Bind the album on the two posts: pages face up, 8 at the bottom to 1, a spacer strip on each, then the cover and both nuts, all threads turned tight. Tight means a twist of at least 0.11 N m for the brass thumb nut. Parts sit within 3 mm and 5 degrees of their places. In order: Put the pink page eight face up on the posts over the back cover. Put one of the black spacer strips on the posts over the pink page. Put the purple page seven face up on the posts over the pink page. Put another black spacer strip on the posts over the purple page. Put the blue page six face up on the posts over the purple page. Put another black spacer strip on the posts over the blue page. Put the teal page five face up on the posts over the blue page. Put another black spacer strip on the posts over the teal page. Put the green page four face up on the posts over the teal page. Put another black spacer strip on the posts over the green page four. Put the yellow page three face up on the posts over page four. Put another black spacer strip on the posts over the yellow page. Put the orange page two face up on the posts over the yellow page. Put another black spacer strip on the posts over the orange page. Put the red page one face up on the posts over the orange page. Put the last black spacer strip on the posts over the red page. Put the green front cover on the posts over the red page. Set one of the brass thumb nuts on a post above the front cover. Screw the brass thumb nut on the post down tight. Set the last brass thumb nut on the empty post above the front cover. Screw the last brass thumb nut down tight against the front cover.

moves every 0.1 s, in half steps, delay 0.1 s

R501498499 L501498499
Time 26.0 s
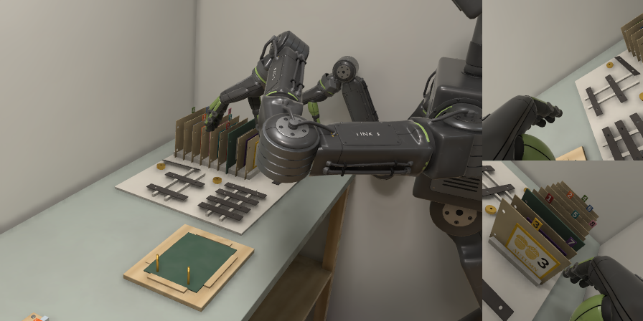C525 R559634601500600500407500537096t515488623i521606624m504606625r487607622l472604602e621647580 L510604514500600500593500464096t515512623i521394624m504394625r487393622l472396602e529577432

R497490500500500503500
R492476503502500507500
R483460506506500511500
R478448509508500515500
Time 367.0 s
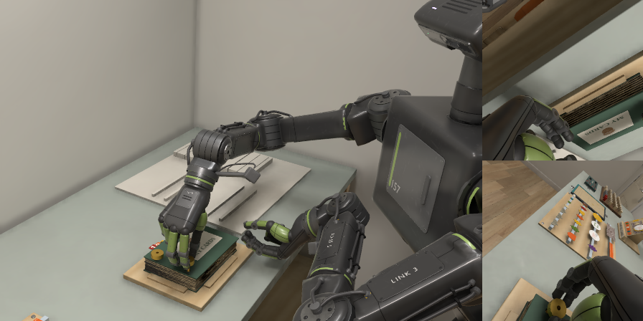C525 R488648452499600496453496412017t515531625i524564625m506563625r490543556l478541551e530616543 L519645474410500543495401490014t515468624i524439625m506439625r490460566l478460559e545626383

R501508499
R501506499
R503504500
R501504499
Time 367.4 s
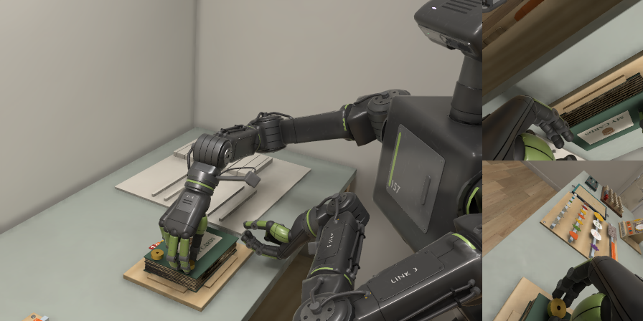C525 R488649452499600496453496412017t514532625i524565625m506562625r490543556l478541551e531616543 L519645474410500543495401490014t515468624i524439625m506439625r490460566l478460559e545626383

R501502499
hold
hold
R504500498500532497500t502513496m500495499
R504500498501566496500
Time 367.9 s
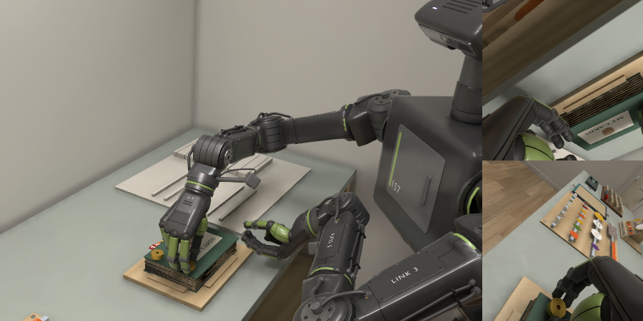C525 R487650452499600496450496413017t514532625i524565625m506562625r490543556l478541551e531617543 L519645474410500543495401490014t515468624i524439625m506439625r490460566l478460559e545626383

R506502497501590496500e499536466
R504502496501604496500t502509497i498494498m500496498
R504500496501600496500t501503499i499498499m500499499
R503500497500576497500t500499500i500501500m500501500
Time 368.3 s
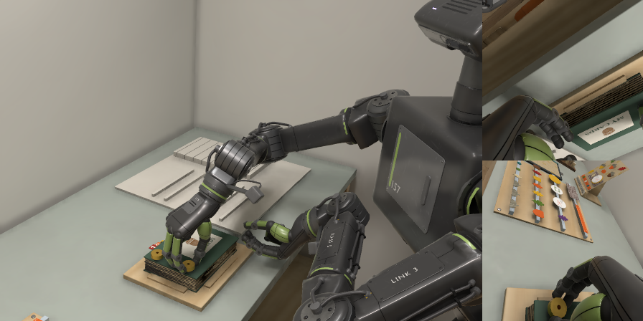C525 R488650452500600495407498464017t514531624i524564625m506562625r490543556l478541551e529624533 L520645474410500543495401490014t515468624i524439625m506439625r490460566l478460559e545627383

R503500497500516500500t500498500i501504500m500504500
R501500499501452501500t501498500i501505500m500504500
R501498501502412504500i500502500m500503500
R500498500500396506500t501499500i500499500m500501500e510464559
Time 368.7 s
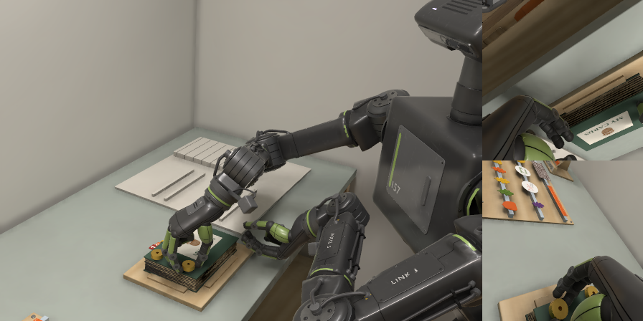C525 R488650452500600496408499460024t513528624i525569625m506566625r490543556l478541551e530623537 L519645473410500543495401490014t515468624i524439625m506439625r490460566l478460559e545627383

R500496497497396506500t501498500r500499502l500499502
R498494496496402504500r500500504l500499503
R501496496499406504500t501499500r500499504
R500496497499406504500i499500500l501499505
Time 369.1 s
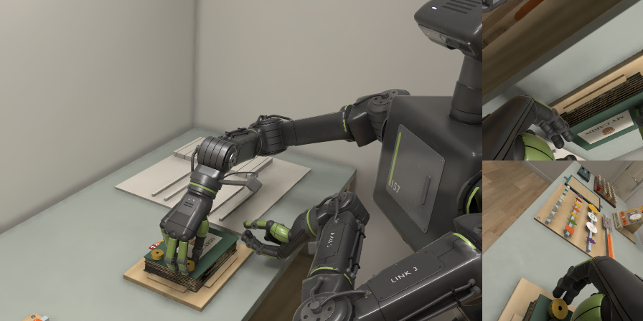C525 R488650452500600496460496408025t514527624i524567625m506567625r490543559l478540553e530616541 L519645474410500543495401490014t515468624i524439625m506439625r490460566l478460559e545626383

R501496499499404504500r500497504
R501496499497398506500r500498504l500500503
R503496497497392506500t500504500i500498500m500497500r500499505l500500503
R503496497497400506500t500505500i500496500m500496500
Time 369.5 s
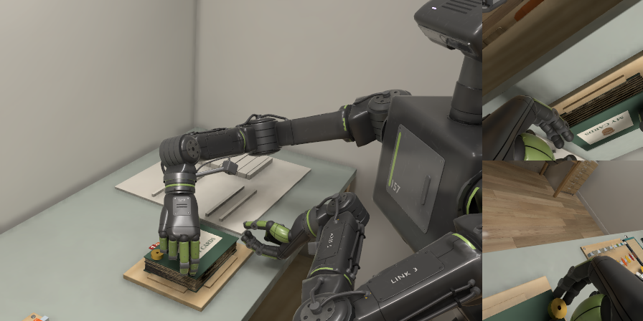C525 R487650452500600496532496405025t515527624i523567625m506567625r490540564l478540558e523614529 L519645474410500543495401490014t515468624i524439625m506439625r490460566l478460559e545626383

R503496497500416506500t500505500m500496500
R503498497500472503500t500500499i500499500m500496500
R504498498501536499500t500499499i500501500m500499500e510504534
R503500503503582497500t500507499i500499500r500500499l501500499
